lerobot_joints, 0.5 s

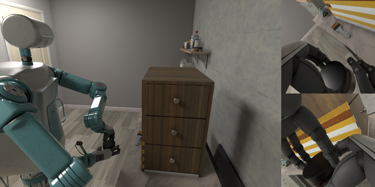R joints 51 30 -117 105 -58 -66 -166, 372 9 109, 32 91 -27, 94 -33 1, 88, tips 9 -4 124, 21 99 126, 4 99 126. L joints 76 -3 -105 95 -124 115 -19, 374 12 134, 1 1 -100, -50 -87 -1, 63, tips 16 -8 125, 22 -85 125, 4 -85 126. Torso joints 321. Camera 333 -783 667, 26 92 -30, 96 -27 0
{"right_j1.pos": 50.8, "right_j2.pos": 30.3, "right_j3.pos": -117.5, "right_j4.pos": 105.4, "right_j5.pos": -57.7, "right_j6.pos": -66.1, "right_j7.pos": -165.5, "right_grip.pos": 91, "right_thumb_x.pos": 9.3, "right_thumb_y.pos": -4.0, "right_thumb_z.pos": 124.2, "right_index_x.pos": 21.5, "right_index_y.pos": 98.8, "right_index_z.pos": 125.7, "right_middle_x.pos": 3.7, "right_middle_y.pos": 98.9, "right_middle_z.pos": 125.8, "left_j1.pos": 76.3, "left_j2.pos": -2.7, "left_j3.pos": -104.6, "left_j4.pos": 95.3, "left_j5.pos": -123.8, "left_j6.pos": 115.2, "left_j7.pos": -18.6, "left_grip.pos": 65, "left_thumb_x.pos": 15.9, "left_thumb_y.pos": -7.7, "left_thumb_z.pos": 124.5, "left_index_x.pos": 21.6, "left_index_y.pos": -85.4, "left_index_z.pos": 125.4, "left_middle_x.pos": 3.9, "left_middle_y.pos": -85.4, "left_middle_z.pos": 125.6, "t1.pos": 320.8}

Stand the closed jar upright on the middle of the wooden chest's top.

{"right_j1.pos": 50.7, "right_j2.pos": 30.3, "right_j3.pos": -117.5, "right_j4.pos": 105.5, "right_j5.pos": -57.7, "right_j6.pos": -66.2, "right_j7.pos": -165.7, "right_grip.pos": 76, "right_thumb_x.pos": 14.7, "right_thumb_y.pos": 4.2, "right_thumb_z.pos": 124.3, "right_index_x.pos": 21.4, "right_index_y.pos": 88.0, "right_index_z.pos": 125.0, "right_middle_x.pos": 3.7, "right_middle_y.pos": 90.8, "right_middle_z.pos": 125.0, "left_j1.pos": 76.3, "left_j2.pos": -2.7, "left_j3.pos": -104.5, "left_j4.pos": 95.4, "left_j5.pos": -123.8, "left_j6.pos": 115.2, "left_j7.pos": -18.7, "left_grip.pos": 50, "left_thumb_x.pos": 19.4, "left_thumb_y.pos": -49.9, "left_thumb_z.pos": 115.4, "left_index_x.pos": 20.4, "left_index_y.pos": -55.6, "left_index_z.pos": 120.2, "left_middle_x.pos": 4.8, "left_middle_y.pos": -70.1, "left_middle_z.pos": 122.1, "t1.pos": 320.8}
